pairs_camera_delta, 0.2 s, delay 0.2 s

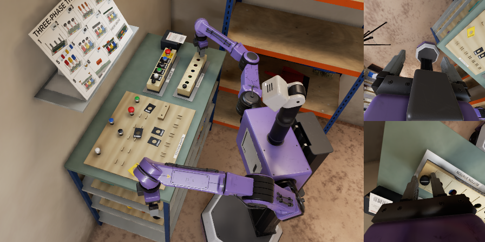R 115 -414 1926, 3 51 86, 33 81 -49, 33. L -104 277 1129, -3 59 81, -18 -80 58, 94. Base. Camera 1397, 3 -59 -81

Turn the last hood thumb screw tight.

R: position x=-2 y=+0 z=+0 rotation rx=+1.7 ry=-37.1 rz=-50.8 | L: position x=+0 y=+0 z=+0 | base forward=+0 left=+0 turn_left=+0.0
